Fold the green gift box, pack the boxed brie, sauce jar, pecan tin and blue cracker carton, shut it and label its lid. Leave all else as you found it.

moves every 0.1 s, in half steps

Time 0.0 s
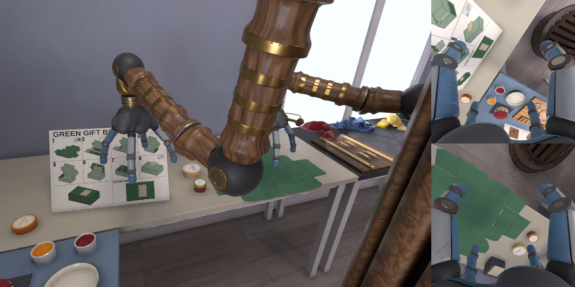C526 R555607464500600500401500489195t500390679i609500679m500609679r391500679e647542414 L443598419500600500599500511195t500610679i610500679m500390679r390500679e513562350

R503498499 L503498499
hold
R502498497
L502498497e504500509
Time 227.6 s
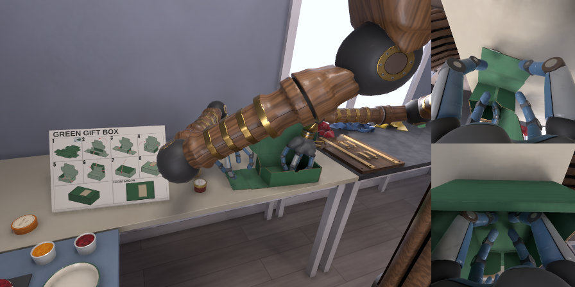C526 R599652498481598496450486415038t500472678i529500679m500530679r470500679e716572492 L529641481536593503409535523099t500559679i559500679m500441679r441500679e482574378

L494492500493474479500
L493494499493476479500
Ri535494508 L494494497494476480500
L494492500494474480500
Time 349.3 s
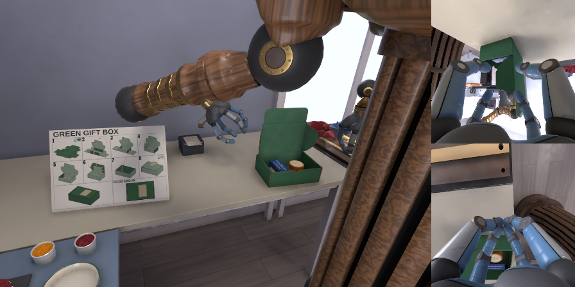C526 R662623502500600500448500415006t500487679i513500679m500513679r487500679e747531445 L531608506575564484471554579081t500550679i551500679m501450678r450500679e445552418

R466498500 L466500500 B493485500
R466498500 L466498500 B493486499
R467498501 L467498501 B494486500
R467498501 L469498500 B494486500
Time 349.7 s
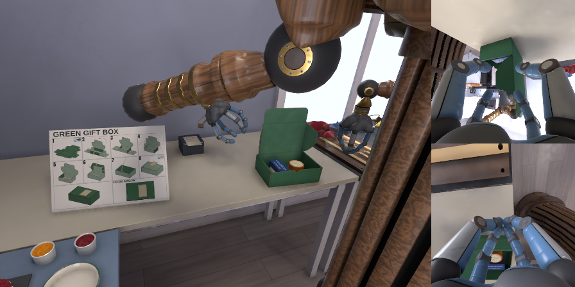C526 R662623502500600500448500415006t500487679i513500679m500513679r487500679e751534451 L530608506575564484471554579081t500550679i551500679m501450678r450500679e451551416

R469498500 L470500499 B494486500
R470498499 L472500500 B494487500
R473498499 L473498499e499490504 B494488500
R475498500 L475498500 B494488500
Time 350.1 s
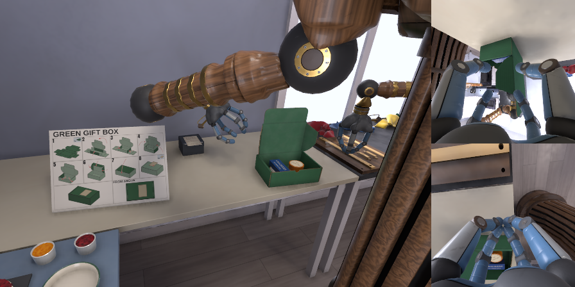C526 R662623502500600500448500415006t500487679i513500679m500513679r487500679e754536456 L531608506575564484471554579081t500550679i551500679m501450678r450500679e456550415

R475498500 L475498500 B495489500
R477500500 L477498500 B495490500
R477498500 L477498500 B496491500
R479498499 L479498499 B496491500
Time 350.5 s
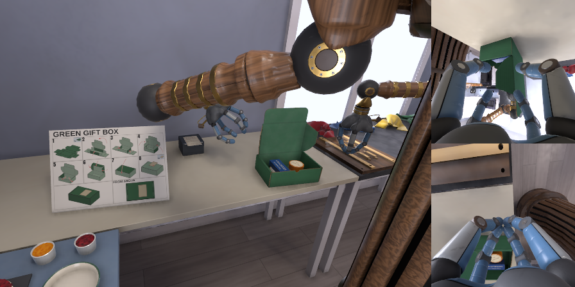C526 R662623502500600500448500415006t500487679i513500679m500513679r487500679e756537460 L531608506575564484471554579081t500550679i551500679m501450678r450500679e461549414

R482498499 L482498499 B496492500
R486498500 L484500499 B497493500
R487498499 L487498499 B498494500
R487498499 L490500499 B498495500
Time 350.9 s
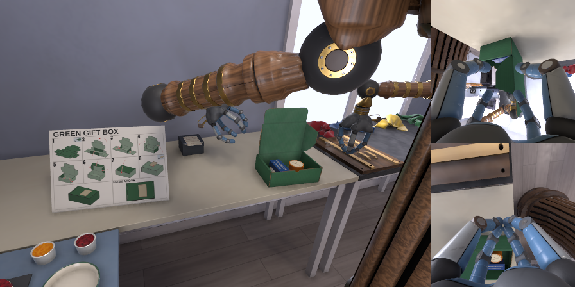C526 R662623502500600500448500415006t500487679i513500679m500513679r487500679e757538462 L531608506575564484471554579081t500550679i551500679m501450678r450500679e464549414

R490498499 L492500497 B498497500
L493498496 B498498500
R497498497 L494498497 B499498500
R497498497
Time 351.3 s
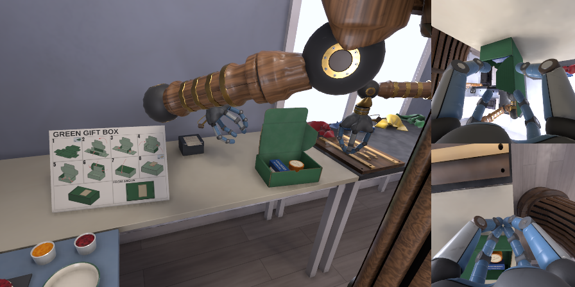C526 R662623502500600500448500415006t500487679i513500679m500513679r487500679e758538463 L531608506575564484471554579081t500550679i551500679m501450678r450500679e466549414

hold
hold
hold
hold
